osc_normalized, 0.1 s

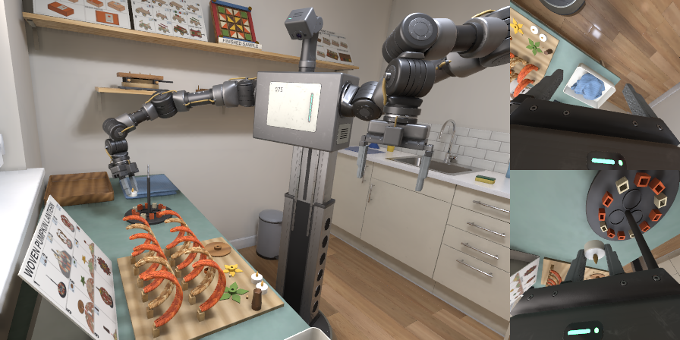R 444 -579 147, -8 40 -92, -94 -33 -6, 34. L 430 429 441, 0 0 -100, 0 100 0, 110. Base. Camera 1094 556 598, -78 -57 -25, -61 79 7

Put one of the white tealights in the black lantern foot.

[0.004, -0.009, 0.004, 0.001, 0.009, -0.023, 1.00, 0.000, 0.000, 0.000, 0.000, 0.000, 0.000, -1.00, 0.000, 0.000, 0.000]
